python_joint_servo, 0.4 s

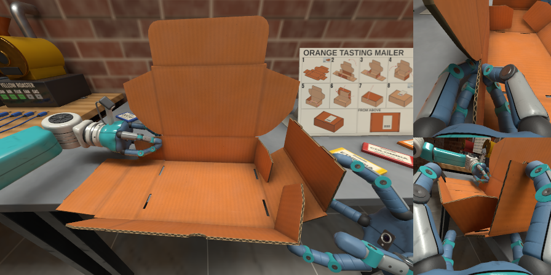R joints -27 20 -9 117 117 -56 20, 272 -150 862, 44 89 14, 81 -32 -50, 124, tips 0 -67 123, 70 0 122, 0 71 122, -67 0 123. L joints 23 25 -15 77 109 -76 51, 457 126 842, 1 -99 -16, -69 -12 71, 0, tips 0 5 122, 8 0 123, 0 -8 121, -6 0 123. Torso joints 431. Base. Head 0 33. Camera 165 0 1044, 84 0 -54, 0 -100 0
right.servo_j([-0.465, 0.348, -0.161, 2.049, 2.050, -0.971, 0.349])
right.gripper.move(0.124)
right.move_thumb(0.000, -0.067, 0.123)
right.move_index(0.070, 0.000, 0.122)
right.move_middle(0.000, 0.071, 0.122)
right.move_ring(-0.067, 0.000, 0.123)
left.servo_j([0.393, 0.430, -0.259, 1.351, 1.898, -1.319, 0.884])
left.gripper.move(0.000)
left.move_thumb(0.000, 0.005, 0.122)
left.move_index(0.008, 0.000, 0.123)
left.move_middle(0.000, -0.008, 0.121)
left.move_ring(-0.006, 0.000, 0.123)
torso.move(0.431)
base.move(0.000, 0.000, 0.000)
head.move(0.001, 0.574)

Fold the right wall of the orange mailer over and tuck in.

right.servo_j([-0.443, 0.303, -0.228, 2.053, 1.992, -0.931, 0.337])
right.gripper.move(0.117)
right.move_index(0.064, 0.000, 0.124)
right.move_middle(0.000, 0.064, 0.124)
right.move_ring(-0.066, 0.000, 0.123)
left.servo_j([0.392, 0.428, -0.259, 1.355, 1.891, -1.314, 0.869])
left.move_thumb(0.000, -0.022, 0.100)
left.move_index(-0.029, 0.002, 0.088)
left.move_middle(-0.001, 0.019, 0.099)
left.move_ring(0.029, 0.002, 0.086)
head.move(-0.001, 0.574)
